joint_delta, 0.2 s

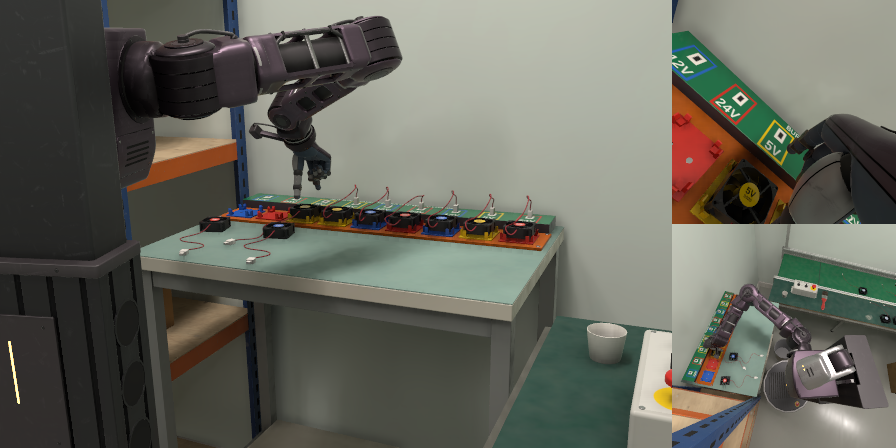R joints 102 48 -122 108 49 -58 90, 540 -201 69, -1 0 -100, 98 -21 -1, 60, tips 13 -10 103, 13 87 104, 5 37 63, -9 34 55, -18 33 50. Torso joints 617. Base. Camera -884 -584 379, 94 22 -25, 22 -98 -3

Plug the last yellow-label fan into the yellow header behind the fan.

R510527500548488511480483t500513497i500488494m500499500r500500500l500500500 B500500500
